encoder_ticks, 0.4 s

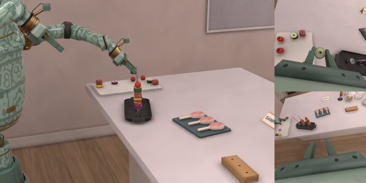R joints 113 46 -72 103 -107 86 -11, 525 -125 391, 48 52 -70, 74 -68 1, 34. L joints 60 87 -61 108 65 -66 -100, 513 542 132, 63 32 -70, 44 -90 0, 32. Torso joints 347. Base. Camera 1447 -1416 734, -40 86 -32, 91 42 -1
3332,2573,1233,3217,828,3027,1929,34,2734,3035,1353,3279,2788,1294,906,32,347,0,0,2048

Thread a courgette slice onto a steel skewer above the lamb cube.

3334,2573,1234,3216,829,3028,1928,34,2897,2910,1318,3339,2880,1019,1051,31,346,0,0,2048
